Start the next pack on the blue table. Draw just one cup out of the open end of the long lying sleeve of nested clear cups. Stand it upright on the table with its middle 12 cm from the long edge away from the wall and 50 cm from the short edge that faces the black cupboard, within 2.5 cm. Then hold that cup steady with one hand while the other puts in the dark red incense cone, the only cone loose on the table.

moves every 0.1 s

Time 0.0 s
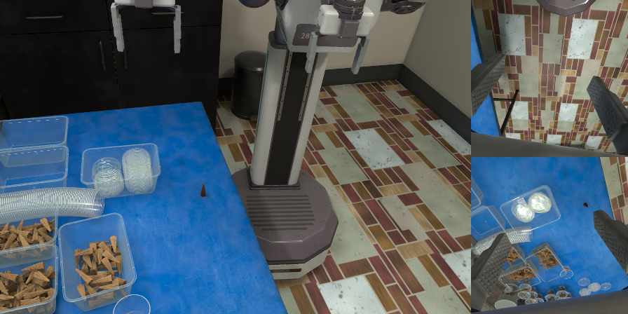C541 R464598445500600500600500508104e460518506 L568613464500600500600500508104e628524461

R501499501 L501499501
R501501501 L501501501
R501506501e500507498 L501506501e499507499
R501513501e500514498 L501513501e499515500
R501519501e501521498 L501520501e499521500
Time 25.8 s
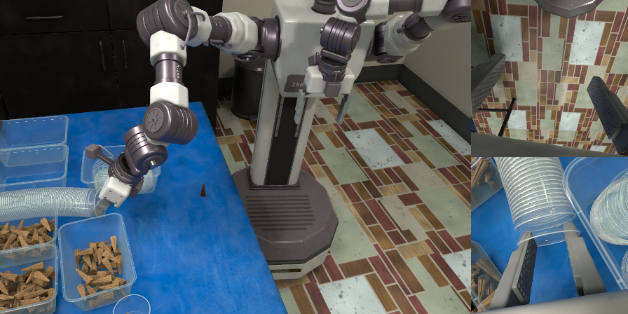C541 R435678404448585504508500600034e473585453 L568651465500600500600500508104e628562461

R510499500
R510499499500500499500
R506499500
hold
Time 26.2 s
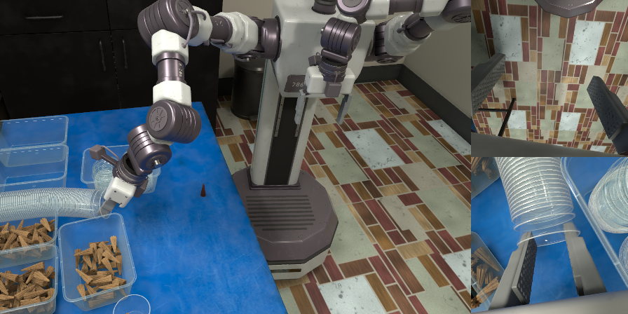C541 R439678404449586504508500600034e474585452 L568651464500600500600500508104e628562461

hold
hold
R500498501500500506500
R500498501501500512490
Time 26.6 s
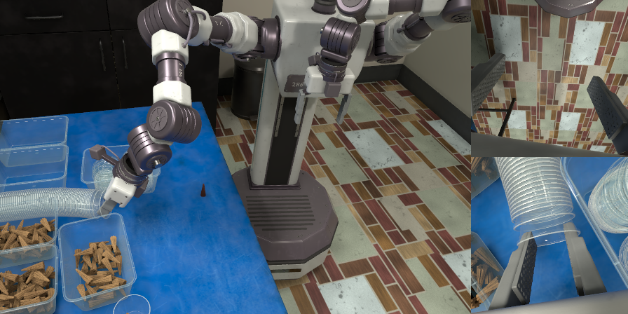C541 R438678404448585504508500600034e475585452 L568651465500600500600500508104e628562461

R501498501501500510490
R501498501500500505490
R500498501500500501491
hold
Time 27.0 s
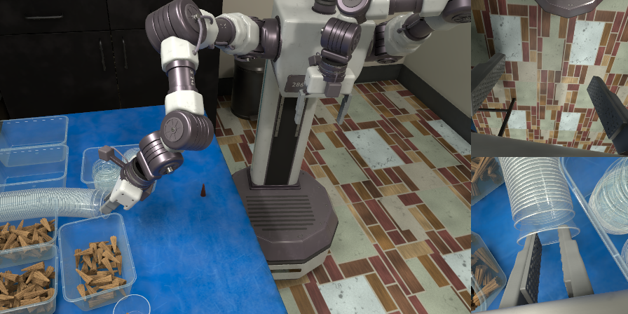C541 R438678404440580505508500600019e478586449 L568651464500600500600500508104e628562461

R501499501
R502498501
R508490501
R514480500500500500482
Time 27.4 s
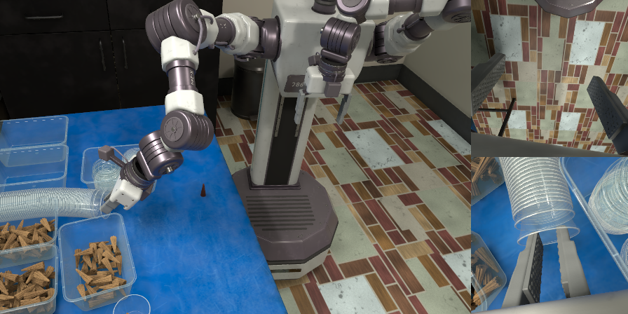C541 R439677404440580505508500600019e479585449 L568651464500600500600500508104e628562462

R523469498499501500500e506490501
R526465498499503499500e504493501
R518475500498508497500e502499499
R506489502496514495500
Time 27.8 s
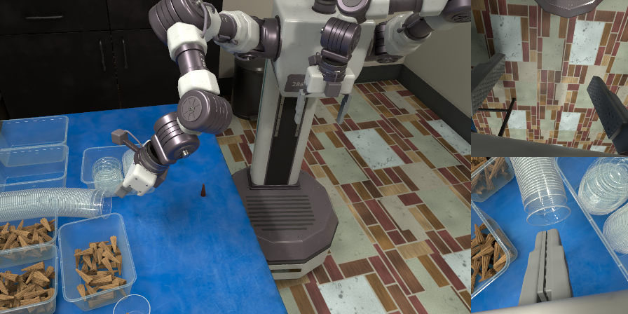C541 R448666403442581506512501599000e480581451 L568651465500600500600500508104e628562461

R498499504495517494500
R497501504495518494500e502505496
R497501504495518494500e503505496
R498500503494518494500e503504496
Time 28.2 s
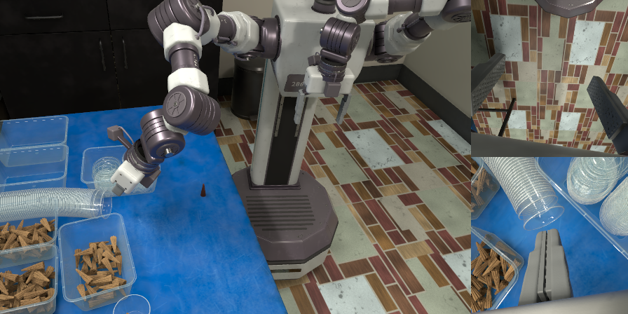C541 R446666404451586514536506593000e480582450 L568651464500600500600500508104e627562461

R498500503494518493500
R497500502494518493500
R497501503495518493500e502507495
R498501502495518494500
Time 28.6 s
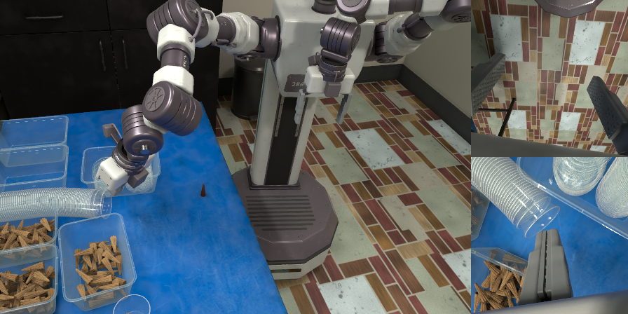C541 R445667405464592518559507581000e479584449 L568651464500600500600500508104e628562461

R498500502495518494500e502506497
R498500502494518494500
R497500502494518493500e499504498
R498500501494517493500
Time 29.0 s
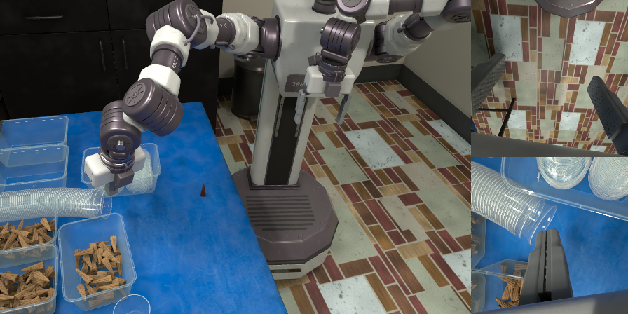C541 R444667405477596518578506563000e479585449 L568651464500600500600500508104e628562461

R498500501495517494500e498505500
R498500501495518494500 L501500501
R498500502495518494500e494504503
R498500501494518493500
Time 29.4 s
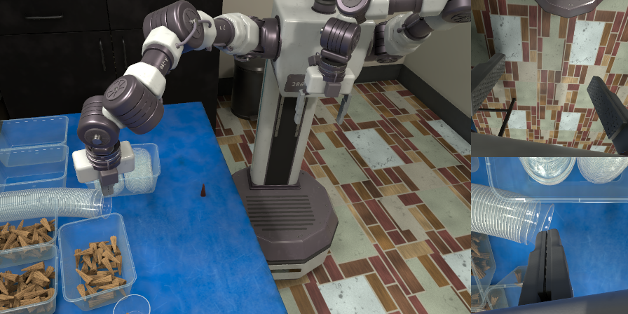C541 R443668404490598516591502542000e476587450 L568651464500600500600500508104e628562461

R498499501494518493500e489502507
R497499501494518494500
R498499500494518494500e488501508
R498500500494518494500
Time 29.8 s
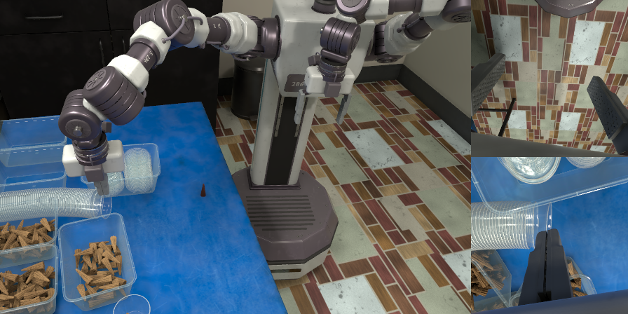C541 R441668404503600509598496518000e471587453 L568651464500600500600500508104e628562461

R498499500495517493500
R497499500495516494500
R498499500496513495500
R499499500497509497500
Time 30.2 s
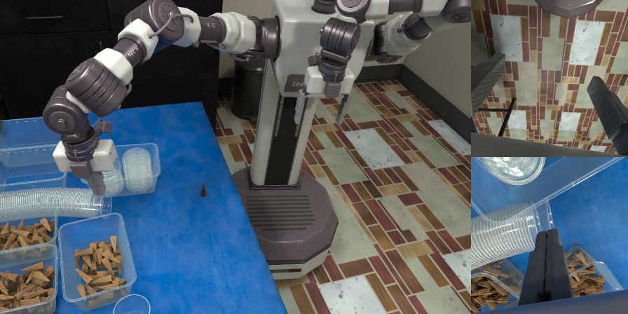C541 R440668404513599501599487497000e466588457 L568651464500600500600500508104e628562461

R500499501
R501499501499501500500
hold
hold
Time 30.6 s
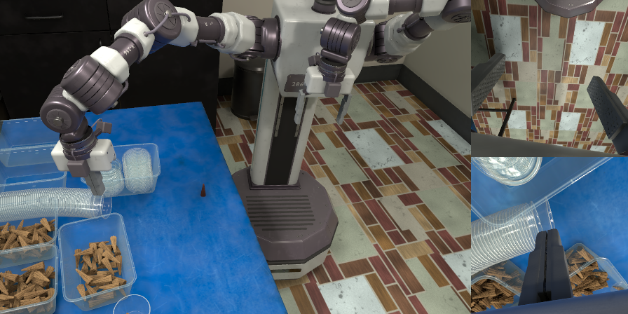C541 R439668403514599499599486493000e464589458 L568651464500600500600500508104e628562461

hold
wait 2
R502498502
hold
hold
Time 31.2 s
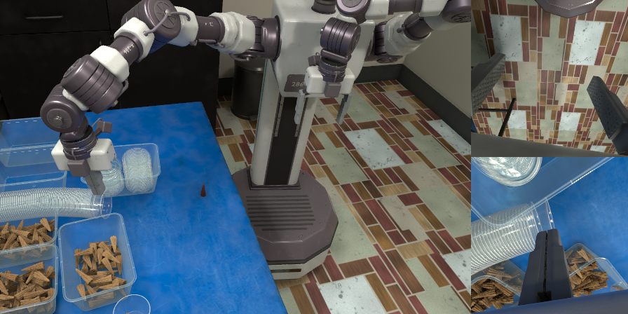C541 R440668404514599499599486493000e464589458 L568651464500600500600500508104e628562461

hold
R502503501500500499500
R503507501500500498500
R502509501
R501508502
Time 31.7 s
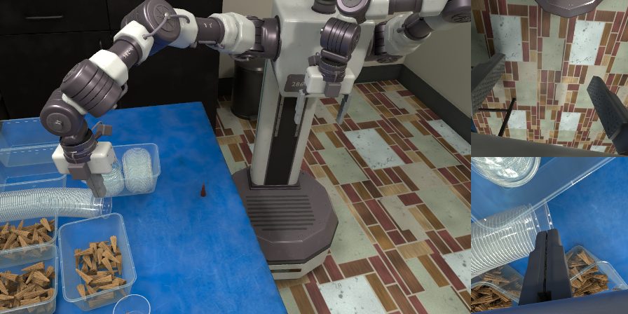C541 R440670403516599500599484493000e464590458 L568651464500600500600500508104e628562461

R501504502
R502503501499500500512
hold
R501501501
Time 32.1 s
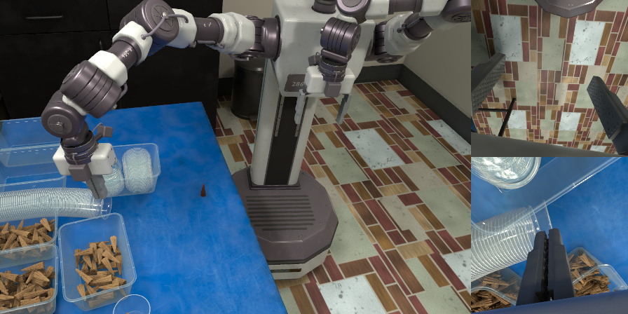C541 R440671404516599499598484493006e463591459 L568651465500600500600500508104e628562461

hold
hold
hold
hold
R498501501
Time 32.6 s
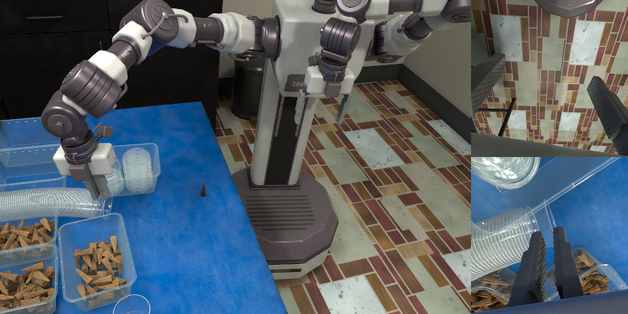C541 R440671404516599499598484493012e463591459 L568651465500600500600500508104e628562461

R495501502
R493501502500500502500
R493501502500500503515
R494500502501500503500
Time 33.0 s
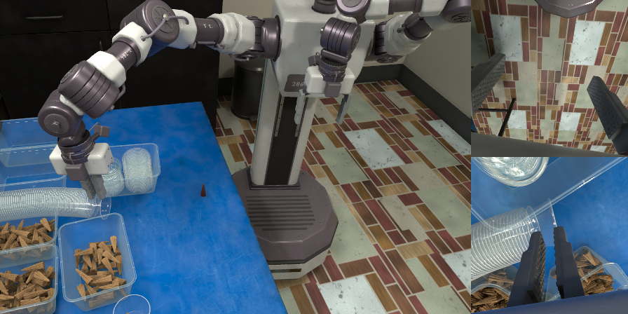C541 R438671404514599499599486493016e463591458 L568651464500600500600500508104e628562461

R495499502501500503500
R497500501500500503500
R499499501
R501493501
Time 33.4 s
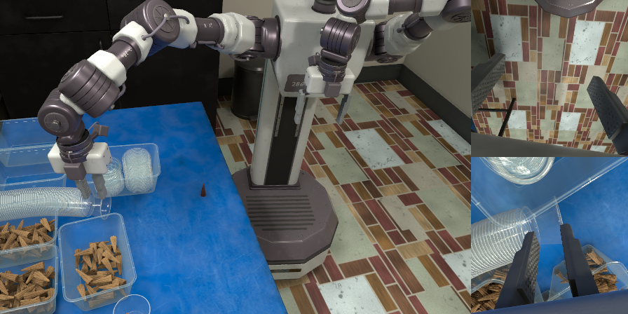C541 R436670404512599499599488493027e463591458 L568651464500600500600500508104e627562461

R501486501
R502487501
hold
R501498502
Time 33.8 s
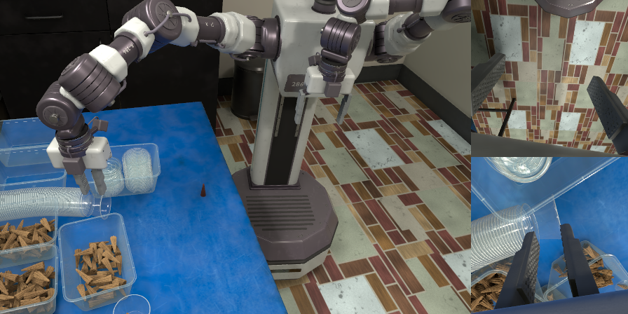C541 R437667404511599499599489493027e464589458 L568651464500600500600500508104e628562461

hold
hold
R501503501
R500507502500500501500
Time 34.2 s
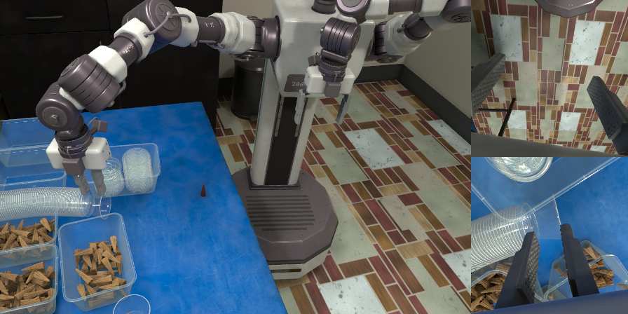C541 R436668404511599499599489493027e465589458 L568651464500600500600500508104e628562461

R500510502
R500508502
R500504502
R499503502500500501514
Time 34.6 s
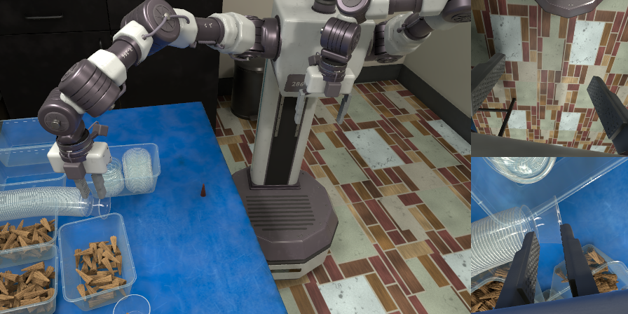C541 R436670404511599499599489493027e463590458 L568651465500600500600500508104e628562461

R499501501
hold
R500500501
R501500501
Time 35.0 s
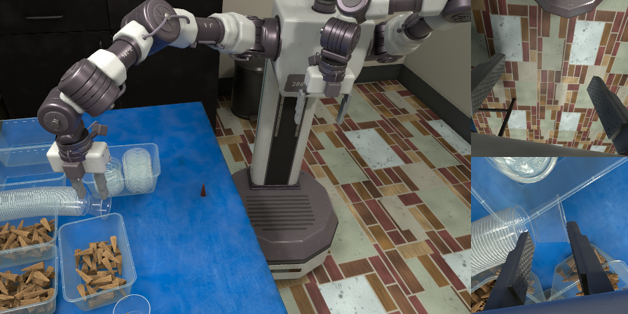C541 R436670404510599499599490493040e463590458 L568651464500600500600500508104e628562461

R501493501
R501487501
R501487501
hold
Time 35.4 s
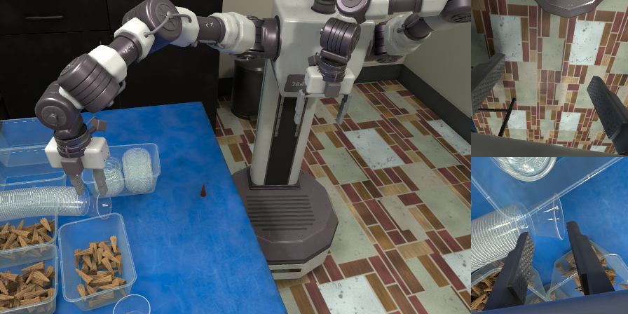C541 R435667404510600499599490493041e465589458 L568651464500600500600500508104e628562461

hold
R501498501
hold
hold
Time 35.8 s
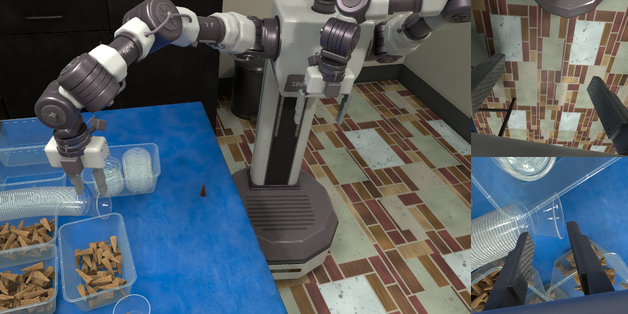C541 R435666404510600499599490493041e465588457 L568651464500600500600500508104e628562461

R503499502501497502479
R504499503503493503500
R505499503504488504500
R505499503505484505500
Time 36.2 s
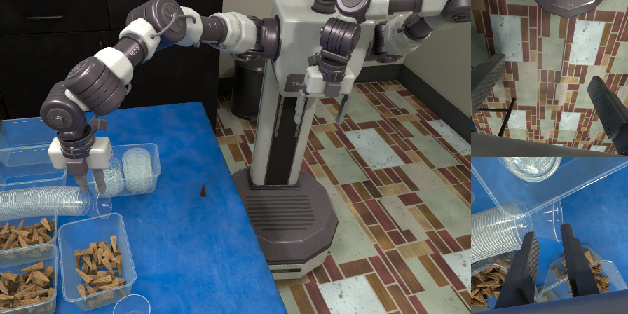C541 R436666404505600504600494504023e467588456 L568651464500600500600500508104e628562461

R506499503505482506500
R506499502505482506500
R506499502505482506500
R506499502506481507500
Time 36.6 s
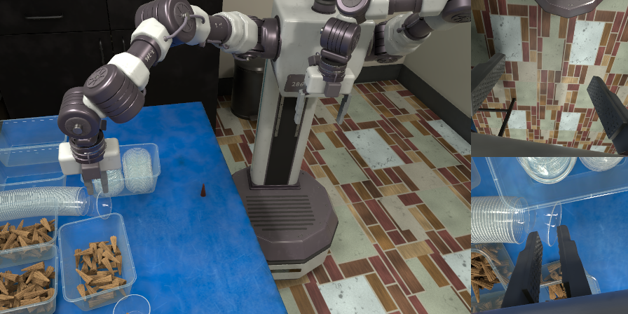C541 R438667405495599511596502529020e473585453 L568651464500600500600500508104e628562461

R506498502506481507500
R506498502506482506500
R506498503506482506500e511500493
R506498502505482506500e507503493
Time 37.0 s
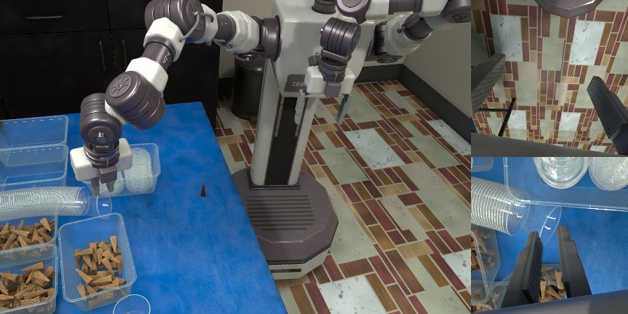C541 R440666405482597516584507553020e478582451 L568651464500600500600500508104e628562461

R505498501505482506500e504505494
R505498501506482506500e505505495
R505498501506482506500e505503496
R506498501506482506500e504501498
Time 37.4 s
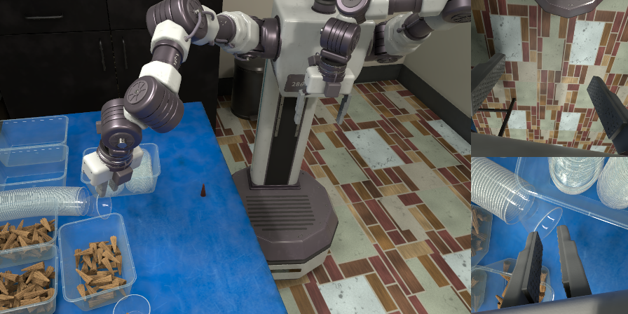C541 R442666405470594517568508573020e479583450 L568651464500600500600500508104e627562461

R506498501505482507500e503498499
R506498500505481507500e502499499
R505498500505482506500e503499499
R505497500506482506500e503500498
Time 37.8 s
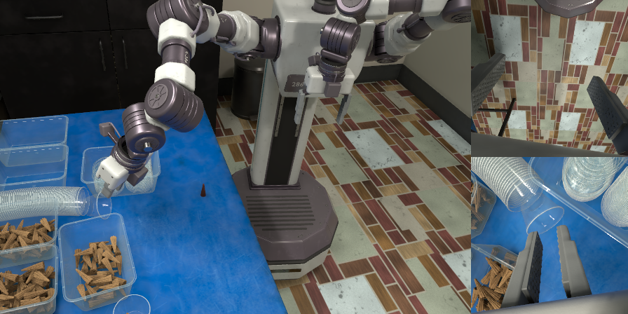C541 R444666405458590514546508588020e479581451 L568651464500600500600500508104e627562461

R506497500506482506500e503499498
R506498499506481506500e503498499
R506498499505482506500e503498499
R505499499505482506500e502499499
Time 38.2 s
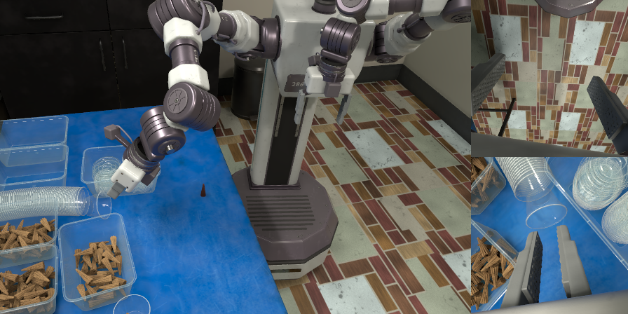C541 R446665404447584509522504598020e480580452 L568651464500600500600500508104e627562461

R501504500505485505500
R495510501504488504500
R490516502e500506497
R488517502500497501500e499507496
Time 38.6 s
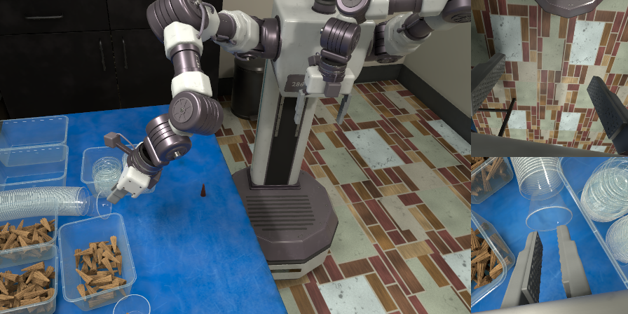C541 R443670404442582505508500600020e479580451 L568651464500600500600500508104e627562461

R492511502
hold
hold
hold
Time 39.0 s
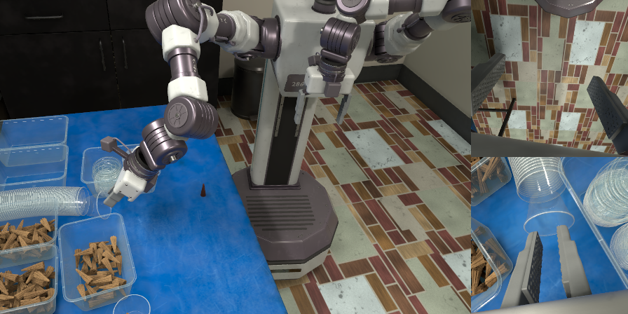C541 R442672404442581504507500600020e478581451 L568651464500600500600500508104e627562461

R501499501
hold
R500499500
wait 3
R497504502500500500505
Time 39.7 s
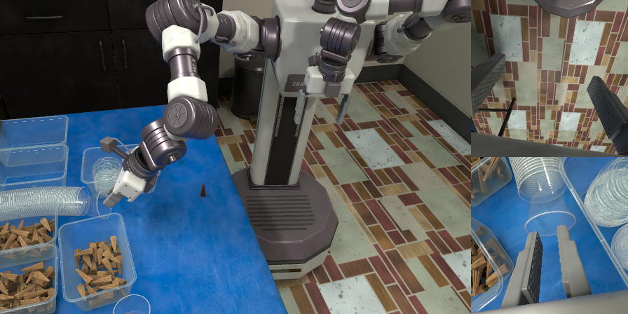C541 R442672403442581504507500600020e478581451 L568651464500600500600500508104e627562461

R493510502
R490513503
R491512502
R493510502
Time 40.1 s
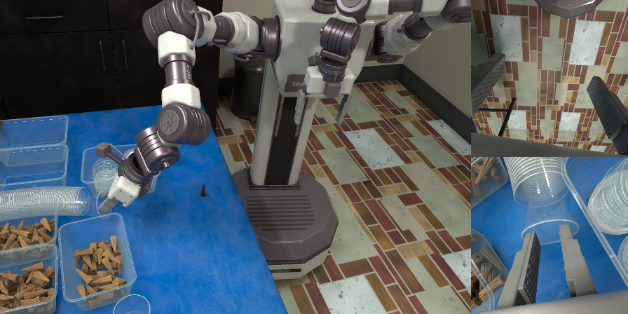C541 R438677404442582504507500600025e477584451 L568651464500600500600500508104e627562461

R495508502500500500511
R497504502
hold
hold
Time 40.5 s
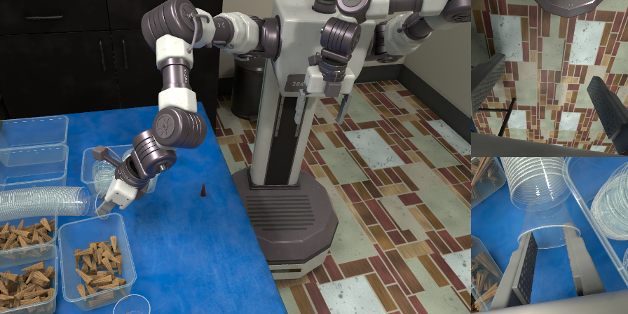C541 R437678404442581504507500600034e476586450 L568651465500600500600500508104e627562461

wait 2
R500502501500500500500
R502500501
R505497501
R509492501
